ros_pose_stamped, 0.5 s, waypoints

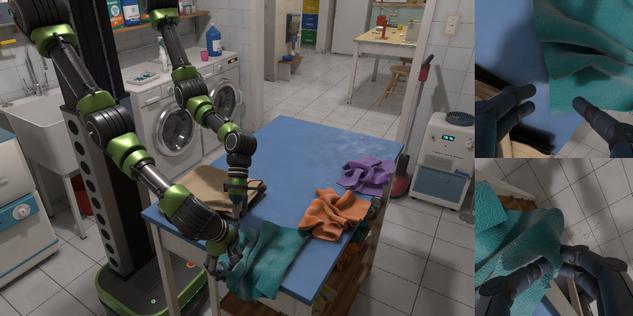R 693 -245 902, 0 0 -100, -42 -91 0, 1, tips 0 -7 141, 12 11 144, -12 10 144. L 621 -72 934, 0 1 -100, 42 -91 -1, 44, tips 0 31 145, 12 -30 147, -12 -30 147. Base. Camera 1110 -744 1638, -51 70 -51, 82 57 -3
right_pose: {position: {x: 0.6929, y: -0.2453, z: 0.9017}, orientation: {x: 0.977, y: -0.215, z: 0.001, w: 0.001}}
right_gripper: {position: 0.0008}
right_thumb: {thumb_x: 0.0000, thumb_y: -0.0075, thumb_z: 0.1412}
right_index: {index_x: 0.0115, index_y: 0.0106, index_z: 0.1439}
right_middle: {middle_x: -0.0115, middle_y: 0.0103, middle_z: 0.1439}
left_pose: {position: {x: 0.6214, y: -0.0719, z: 0.9337}, orientation: {x: -0.977, y: -0.214, z: 0.000, w: 0.004}}
left_gripper: {position: 0.0436}
left_thumb: {thumb_x: 0.0000, thumb_y: 0.0310, thumb_z: 0.1454}
left_index: {index_x: 0.0115, index_y: -0.0295, index_z: 0.1469}
left_middle: {middle_x: -0.0115, middle_y: -0.0299, middle_z: 0.1466}
base: {forward: 0.0000, left: 0.0000, turn_left: 0.000}

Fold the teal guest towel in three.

right_pose: {position: {x: 0.6930, y: -0.2453, z: 0.9017}, orientation: {x: 0.977, y: -0.215, z: 0.001, w: 0.001}}
right_gripper: {position: 0.0000}
right_thumb: {thumb_x: 0.0000, thumb_y: 0.0137, thumb_z: 0.1284}
right_index: {index_x: 0.0115, index_y: -0.0080, index_z: 0.1350}
right_middle: {middle_x: -0.0115, middle_y: -0.0079, middle_z: 0.1350}
left_pose: {position: {x: 0.6038, y: -0.1034, z: 0.9032}, orientation: {x: -0.948, y: -0.319, z: 0.000, w: 0.001}}
left_gripper: {position: 0.0441}
left_thumb: {thumb_x: 0.0000, thumb_y: 0.0309, thumb_z: 0.1459}
left_index: {index_x: 0.0115, index_y: -0.0310, index_z: 0.1469}
left_middle: {middle_x: -0.0115, middle_y: -0.0290, middle_z: 0.1466}
base: {forward: -0.0001, left: 0.0000, turn_left: 0.000}
